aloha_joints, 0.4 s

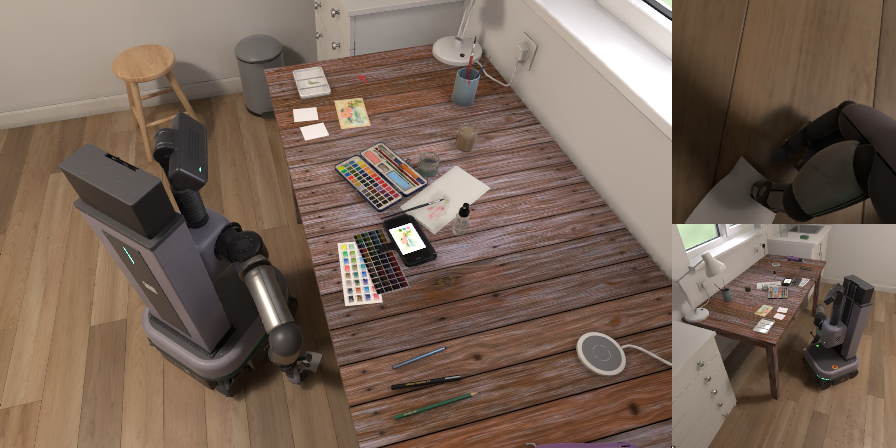R joints 100 123 -11 109 -28 38 76, 10 -362 35, 69 -13 -72, -72 -26 -64, 11, tips 13 23 104, 13 56 106, 5 37 63, -9 34 55. Torso joints 179. Camera -445 -796 1635, 53 34 -78, 52 -85 -2
[1.739, 2.142, -0.199, 1.909, -0.493, 0.660, 1.324, 0.13, 0.013, 0.023, 0.104, 0.013, 0.056, 0.106, 0.005, 0.037, 0.063, -0.009, 0.034, 0.055, 0.179]

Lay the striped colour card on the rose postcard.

[1.780, 2.155, -0.226, 1.882, -0.485, 0.652, 1.308, 0.13, 0.013, 0.023, 0.104, 0.013, 0.056, 0.105, 0.005, 0.037, 0.063, -0.008, 0.034, 0.055, 0.179]
